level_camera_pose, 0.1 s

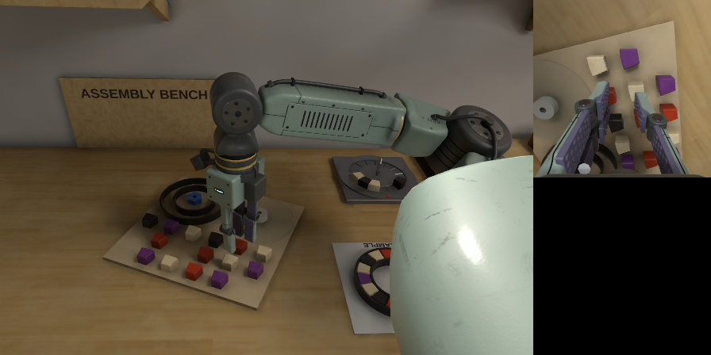R -36 474 508, 0 100 -1, -55 0 -83, 29. Base. Camera 543, 2 57 82, 100 -3 0
R491618377500600499445500417029 B500500500

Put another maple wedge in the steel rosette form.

R488620374500600500462500408029
